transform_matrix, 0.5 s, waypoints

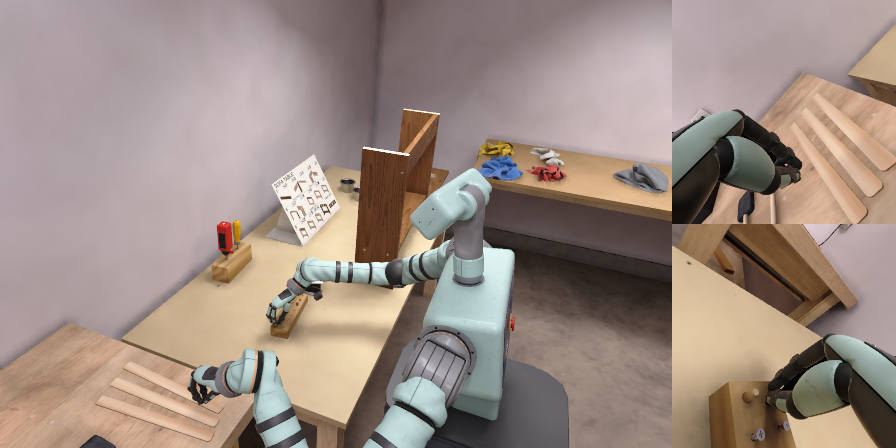R 619 -131 769, 10 12 -99, 60 78 16, 0, tips 13 35 104, 17 45 105, 3 46 105. L 501 382 1002, 26 0 -97, -97 1 -26, 0, tips 11 -36 104, 18 -42 105, 3 -42 105. Base. Camera 14 922 1787, 32 -82 -47, -92 -39 4
right matrix: -0.792 0.603 0.096 0.619 0.611 0.782 0.124 -0.131 0.000 0.157 -0.988 0.769; gripper: 0.000; thumb: 0.013 0.035 0.104; index: 0.017 0.045 0.105; middle: 0.003 0.046 0.105
left matrix: -0.006 -0.966 0.257 0.501 -1.000 0.005 -0.004 0.382 0.002 -0.257 -0.966 1.002; gripper: 0.000; thumb: 0.011 -0.036 0.104; index: 0.018 -0.042 0.105; middle: 0.003 -0.042 0.105
base: 0.000 0.000 0.000

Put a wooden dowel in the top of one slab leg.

right matrix: -0.792 0.603 0.096 0.598 0.611 0.782 0.124 -0.131 0.000 0.157 -0.988 0.858; thumb: 0.013 0.043 0.101; index: 0.017 0.040 0.103; middle: 0.004 0.042 0.103
left matrix: -0.006 -0.966 0.258 0.501 -1.000 0.006 -0.003 0.382 0.001 -0.258 -0.966 1.002; thumb: 0.012 -0.039 0.102; index: 0.018 -0.041 0.105; middle: 0.003 -0.040 0.104
